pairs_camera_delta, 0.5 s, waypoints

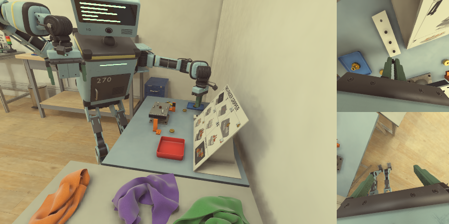R -423 -137 744, -6 89 44, -80 22 -56, 110. L 186 -44 1090, -7 89 44, -67 28 -68, 8. Base. Camera 531, 7 -89 -45

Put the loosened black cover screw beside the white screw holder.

R: position x=+0 y=+0 z=+0 | L: position x=+91 y=+29 z=+5 rotation rx=-3.0 ry=+36.3 rz=+17.4 grip=-8 | base forward=+0 left=+0 turn_left=+0.0
